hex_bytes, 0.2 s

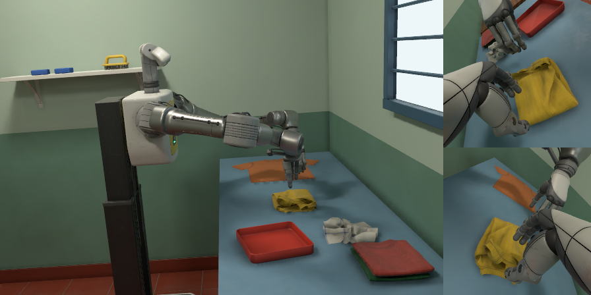R 240 545 1708, 0 100 10, 16 -10 98, 55, tips 13 15 134, 25 86 135, 7 87 135, -12 87 131. L 289 545 1895, 0 100 9, -18 -9 98, 55, tips 13 -15 134, 25 -86 136, 7 -87 136, -12 -87 132. Base. Camera 1482, -2 22 98, 100 7 0

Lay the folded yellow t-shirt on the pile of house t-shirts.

72889081B8627F17EC77880080080080080080080080080080080080089D90682788080080177B800800800800800800800800800800800800800800800
